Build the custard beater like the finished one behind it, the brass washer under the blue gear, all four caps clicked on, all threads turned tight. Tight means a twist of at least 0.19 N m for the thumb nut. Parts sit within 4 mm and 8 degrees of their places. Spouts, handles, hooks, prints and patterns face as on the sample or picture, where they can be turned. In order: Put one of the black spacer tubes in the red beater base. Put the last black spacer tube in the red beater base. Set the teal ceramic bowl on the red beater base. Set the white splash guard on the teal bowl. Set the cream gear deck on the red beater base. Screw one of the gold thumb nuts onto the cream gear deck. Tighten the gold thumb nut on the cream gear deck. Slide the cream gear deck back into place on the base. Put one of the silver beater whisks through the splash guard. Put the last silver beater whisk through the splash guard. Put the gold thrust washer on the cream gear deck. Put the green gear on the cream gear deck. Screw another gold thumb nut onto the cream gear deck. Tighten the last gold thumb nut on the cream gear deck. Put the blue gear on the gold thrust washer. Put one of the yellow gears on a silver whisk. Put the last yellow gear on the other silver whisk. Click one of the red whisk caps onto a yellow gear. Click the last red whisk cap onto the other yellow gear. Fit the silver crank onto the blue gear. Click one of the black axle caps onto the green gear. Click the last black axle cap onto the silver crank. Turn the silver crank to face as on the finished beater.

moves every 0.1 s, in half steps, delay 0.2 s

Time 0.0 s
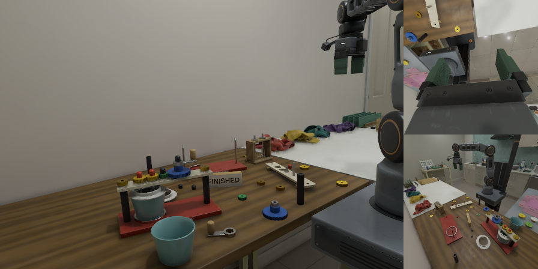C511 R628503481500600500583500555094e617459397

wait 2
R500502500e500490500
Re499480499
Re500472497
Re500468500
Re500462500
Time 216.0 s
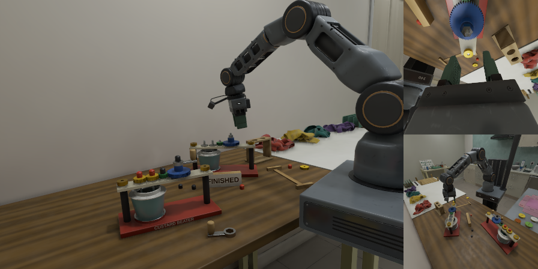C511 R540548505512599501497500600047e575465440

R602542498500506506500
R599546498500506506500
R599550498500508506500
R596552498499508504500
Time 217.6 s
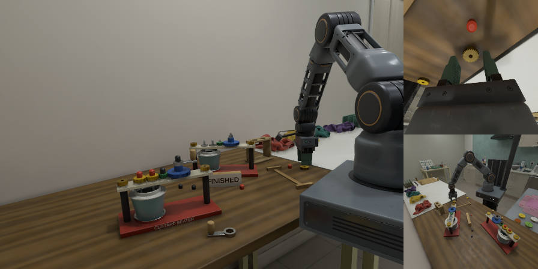C511 R600589505500600500512500599047e603470454

R499526501
R499530501
R500522500
R500512500
hold
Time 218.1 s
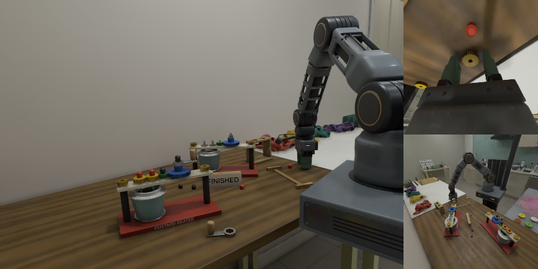C511 R600593505500600500512500599047e603473456

hold
R500500500500500500477
hold
hold
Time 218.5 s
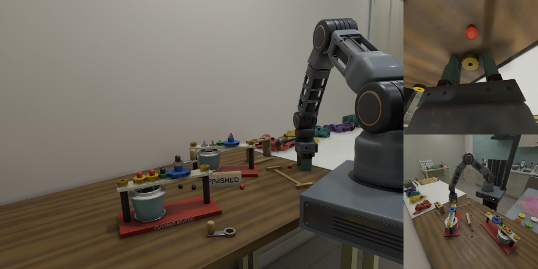C511 R600594505500600500512500599047e603474457

hold
hold
hold
hold
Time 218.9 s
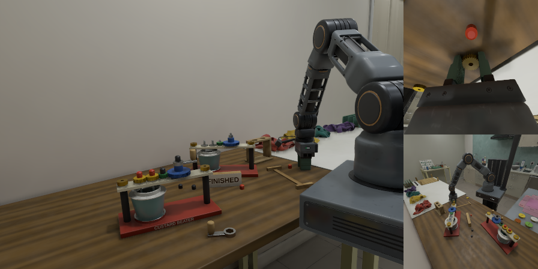C511 R600594505500600500512500599030e603474457

R500498500500500500494
hold
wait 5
R493476499
R484450499
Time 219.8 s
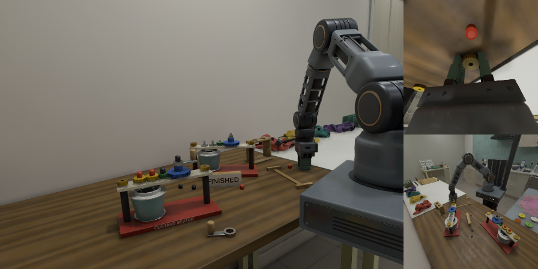C511 R600594505500600500512500599030e603474457

R460430502
R438422503
R421422504
R412426504
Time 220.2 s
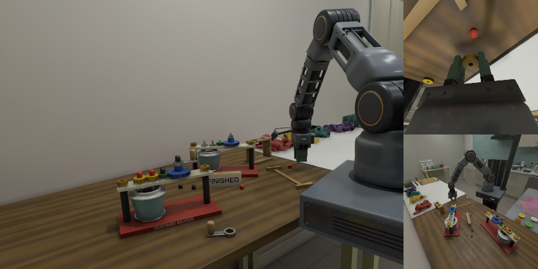C511 R595583505500600500512500599030e601469452

R407432505
R407436505
R404440505500502500500
R402442504
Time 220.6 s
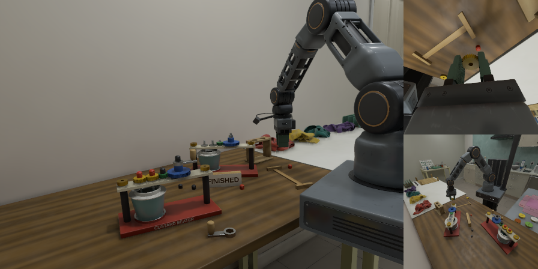C511 R576568506501600500512500599030e593462445

R401446505
R398450505499500501500
R397454507
R395458505
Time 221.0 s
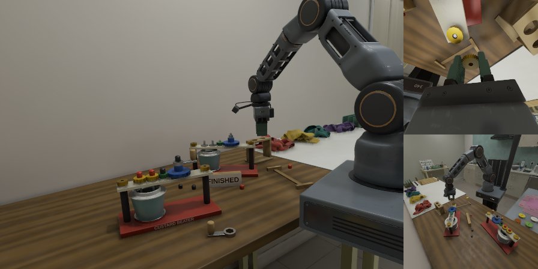C511 R555556506501600500513500599030e586461441

R393462505
R391470504
R387482506
R391500507
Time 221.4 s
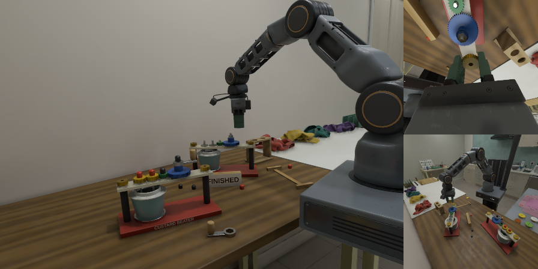C511 R533547507501600500513500599030e577465441

R408528506
R429552504
R460558502
R486548501
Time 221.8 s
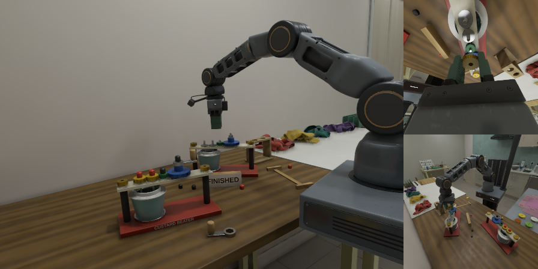C511 R512549508501600499513501599030e565476445

R500528500
hold
hold
hold
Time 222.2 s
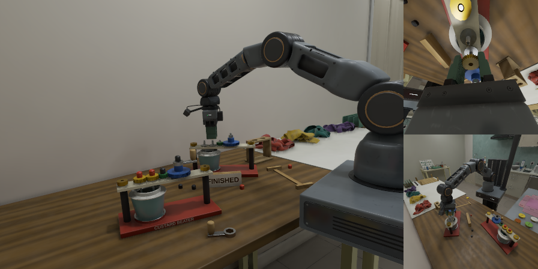C511 R508558508500600500513500599030e561483447

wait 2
R500504500
R500508500501502501500
R500512500
R500512500500500500500
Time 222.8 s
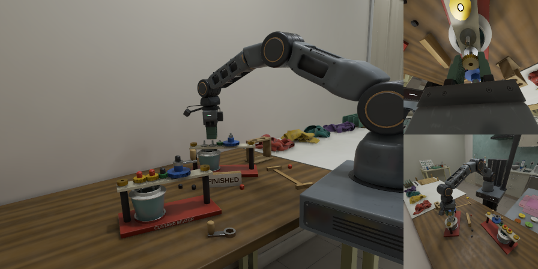C511 R508558508500600500513500599030e561483447

R501512501
R501512501
R500512500
R500512500
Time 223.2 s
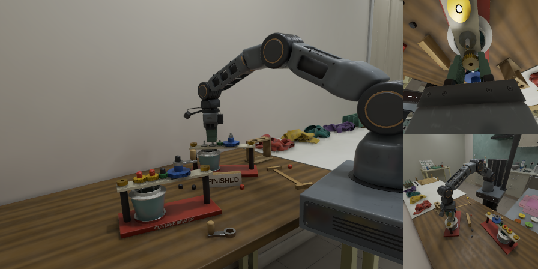C511 R508561508500600500513500599030e561484447

R500512500
R500512500
R501508499
R500504500
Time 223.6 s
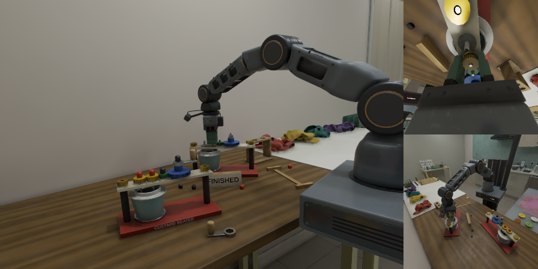C511 R509563508500600500513500599030e561485447

R500500500
hold
R500500500500500500510
hold
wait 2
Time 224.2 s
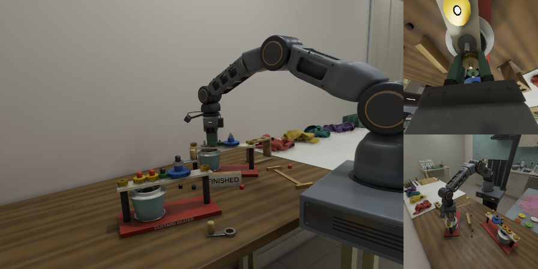C511 R509564508500600500513500599030e560485448

hold
hold
R500498500
R500484500
R500460500500500500507
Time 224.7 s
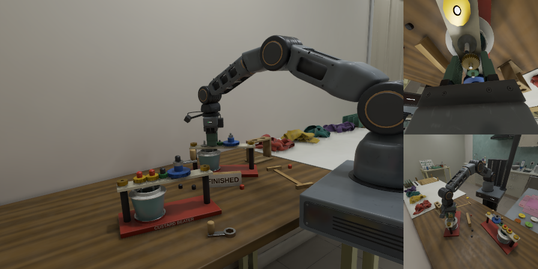C511 R509564508500600500513500599040e560485448

R514436494
R533422484500500503500
R561432471
R584454460500498503500
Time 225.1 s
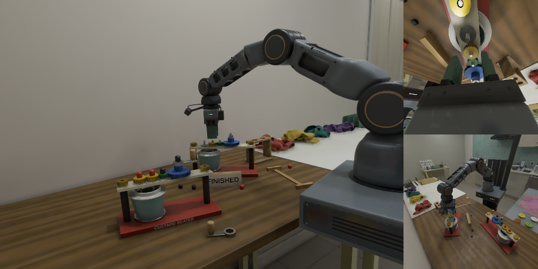C511 R510555507500600500513500599045e562481446

R597480453500498503500
R601496451500498503500
R602508450500498503500
R601516451
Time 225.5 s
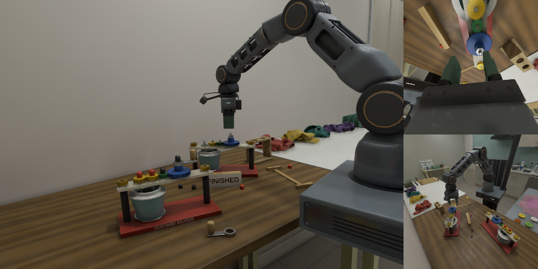C511 R528547499497600501512500599047e574464437

R600522452500500503500
R600526452499500504500
R600530452
R598532454500498503500
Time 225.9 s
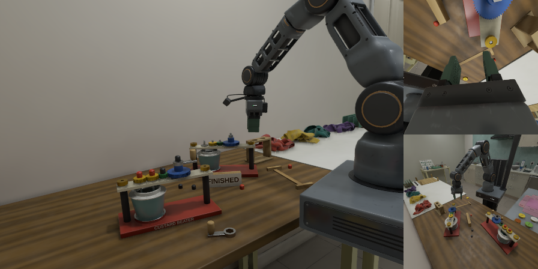C511 R549550489494600501512500599047e586454428

R595536454500498503500
R597538453500498503500
R595540454
R594542456500500503500
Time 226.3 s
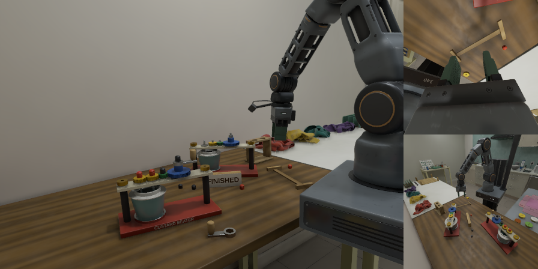C511 R570557479491600501511500599047e595449422

R591546456500500503500
R591550456500498503500
R590552457
R589556459499498501500
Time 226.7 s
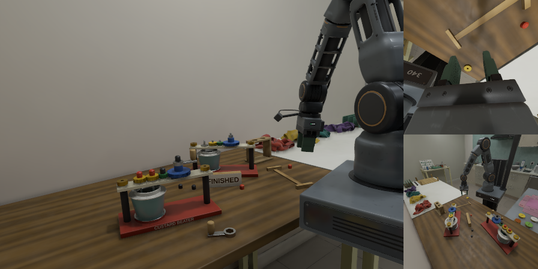C511 R590566470489599501510500599047e601447420

R580562462500498503500
R571566467
R550562478
R526552489
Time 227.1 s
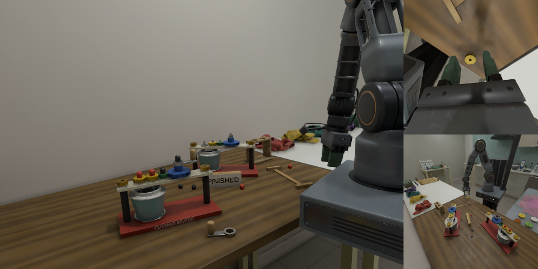C511 R608578461486599501509500600047e609450427

R510536495
hold
R500504500
hold
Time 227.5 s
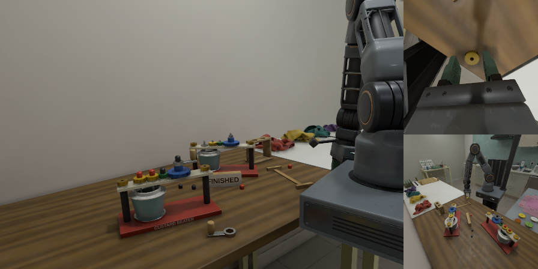C511 R613588459487599501509501600047e615456436

hold
R500508503
R500520503
R499526501
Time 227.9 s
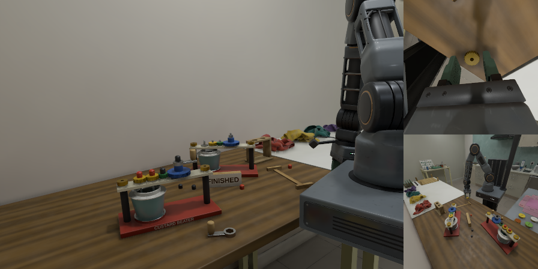C511 R613588459487599501509500600047e615456437

R500524500
R500518500
R500508500
hold
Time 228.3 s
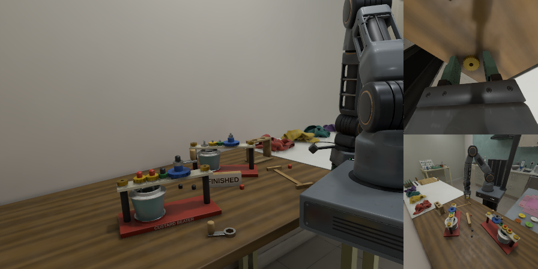C511 R613593459487599501509500600047e616460442

R500498500500500500477
hold
R500500500
hold
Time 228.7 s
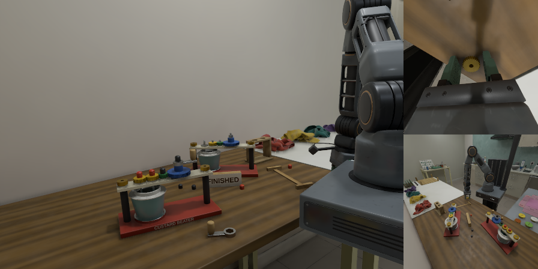C511 R613593459487599501509501600047e616461443

hold
hold
hold
R500500500500500500493
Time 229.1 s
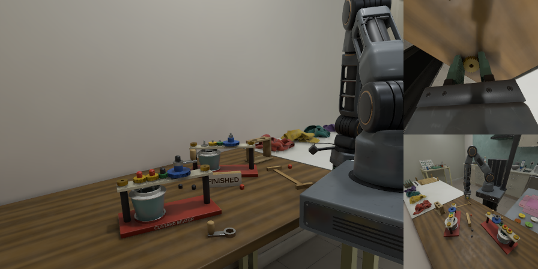C511 R613593459487599501509500600031e616461443

R500500500500500500504
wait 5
R494478503
R485454508
R461438516
R439434526
R424436534499502501500
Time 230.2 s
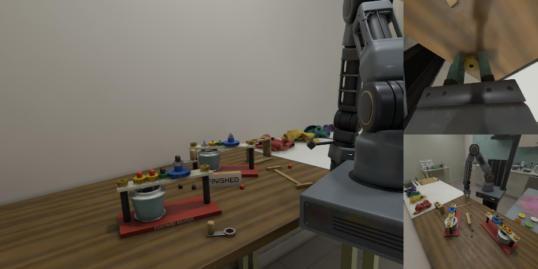C511 R610587460487599501509500600031e614457439

R418438537
R414444538
R411448541
R410450543501502501500
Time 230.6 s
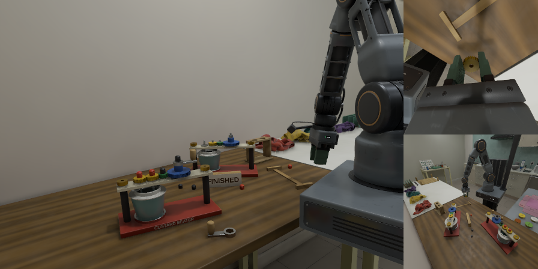C511 R595574467487599501509500600031e605450427

R410452543
R409454541
R409458541499502501500
R407460543
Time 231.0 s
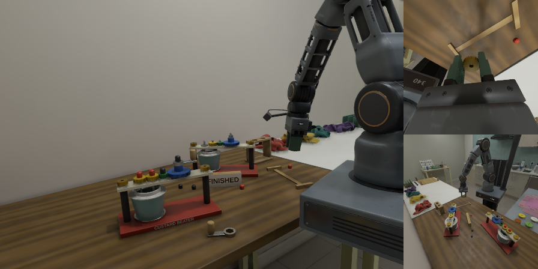C511 R576564476487599502510500600031e598449423

R407460543
R404462543
R406466542501502501500
R404468543
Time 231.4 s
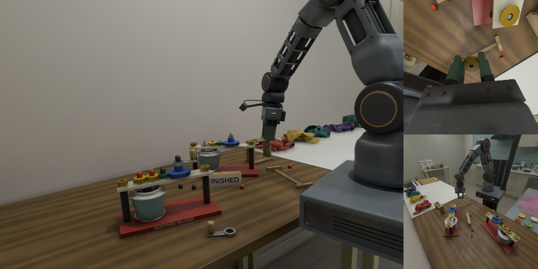C511 R556555484487599501511500599031e592450425

R404470543
R403472545
R403476545500502500500
R403482545
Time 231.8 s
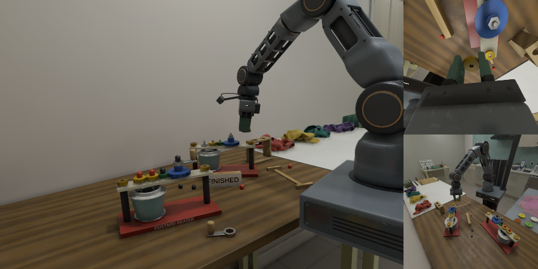C511 R536548493487599502512500599031e583455430

R403490545
R402500546
R403512545
R418534537
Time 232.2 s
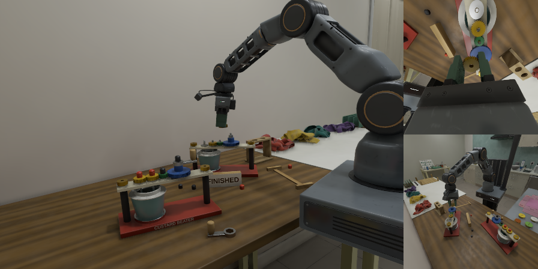C511 R515545502487599501512500599031e572465438

R439552529500502503500
R465554517
R485544508
R497524503
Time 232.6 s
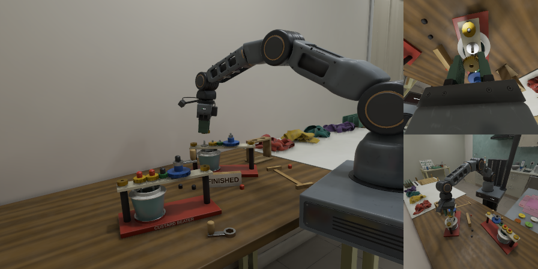C511 R499553509487599501513501599030e561482446

hold
hold
hold
hold
R500506500
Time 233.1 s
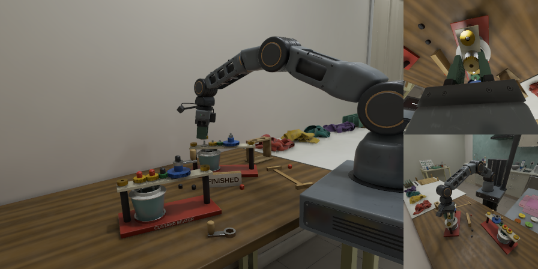C511 R498557509486599501513500599030e559486447

R500510500
R500512500
R500512500
R500512500
R500512500
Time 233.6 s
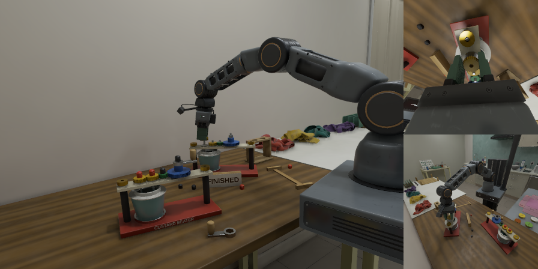C511 R498559509486599502513500599030e559486447

R500512500
R501512501
R501510501
R500510500
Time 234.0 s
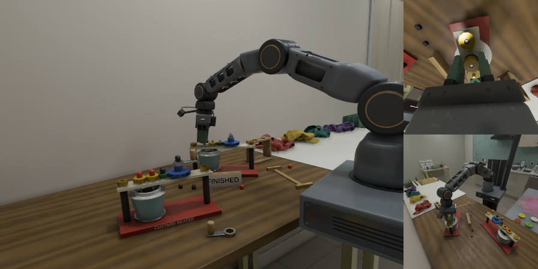C511 R498562509486599501513500599030e559488448

R500508500
hold
R500502500
hold
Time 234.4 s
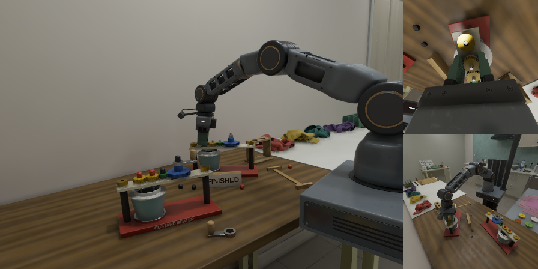C511 R498564509486599502513500599030e559488448

R500500500500500500510
R500500500500500500509
hold
hold
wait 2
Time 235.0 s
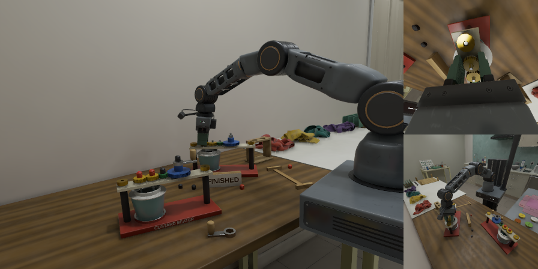C511 R498564510486599502513500599034e559488448

hold
R500484500
R500460500500500500492
R517438499501496499500
R541430499501492499500
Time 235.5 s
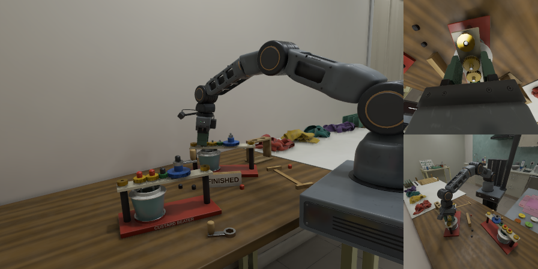C511 R498563510486599501513500599039e559488448

R571440499500490497500
R595460497500490494500
R609482496500488494500
R613496497500488494500
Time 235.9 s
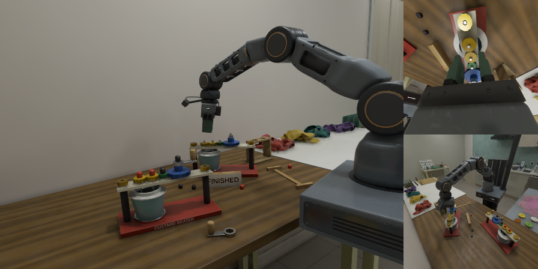C511 R506550510487599502509499600031e564478445

R615506498500488494500
R612516499500488494500
R610522497500488494500
R609528499501488493500
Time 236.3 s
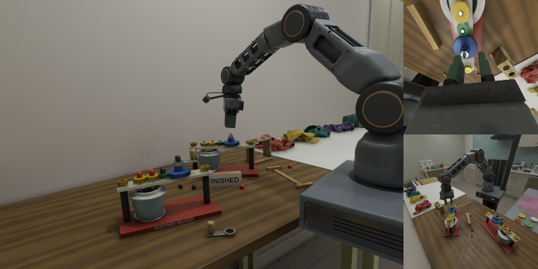C511 R530548509491600501500499600031e576466442

R607536497501488493500
R606542496500488494500
R602548498500488494500
R599554498500488494500
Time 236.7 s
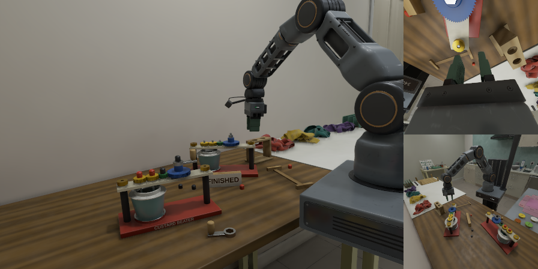C511 R553554509495600501491499600031e585462441

R591566498500490494500
R582574499498490496500
R569582498498488496500
R550586499500488497500
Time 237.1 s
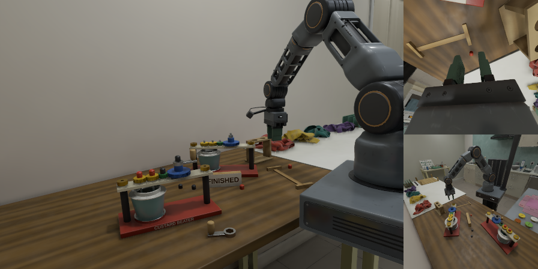C511 R574565509498600500483499598031e592463445

R531578498501492499500
R514560499501496499500
R503534500
R499514501
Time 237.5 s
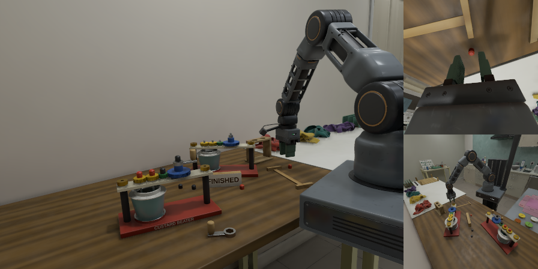C511 R585583509500600499475501597031e595470453

hold
hold
R499502499
R500514500
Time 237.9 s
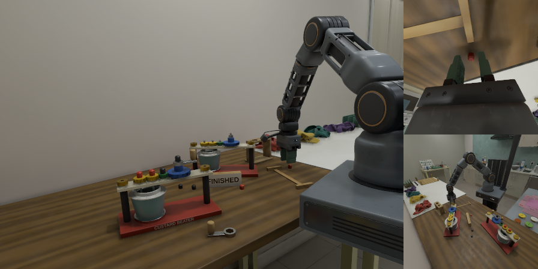C511 R585587509500600500475500597031e595472455

R500528500
R501532501
R500526500
R500514500
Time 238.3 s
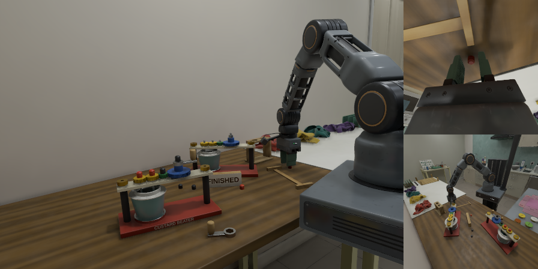C511 R585591509500600500475500597031e595474456

hold
hold
R500500500500498500476
hold
R500500500500500500500
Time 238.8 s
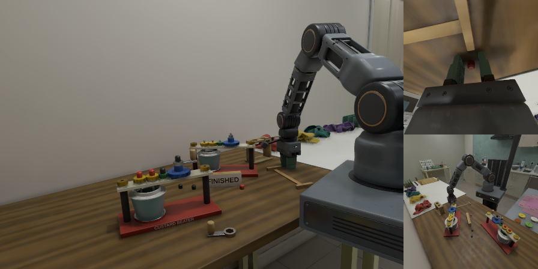C511 R585594509500600500475500597031e595476458

hold
hold
hold
hold
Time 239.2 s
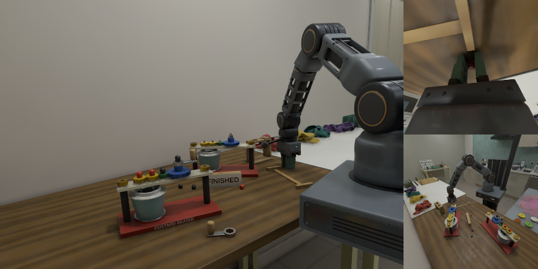C511 R585594509500600500474500597015e595476458

hold
R500476500500494500500
R497450500500488500500
R487422499500480500500
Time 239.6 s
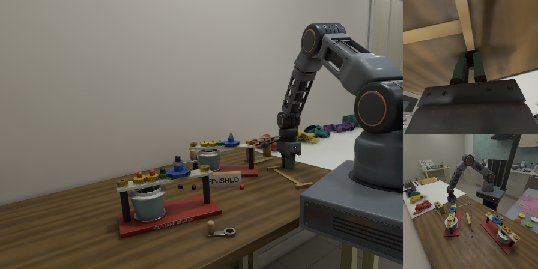C511 R585594509500600500474500597014e595476458

R477408498500472500500
R463404499500468500500
R450406498499466499500
R436414499499466499500
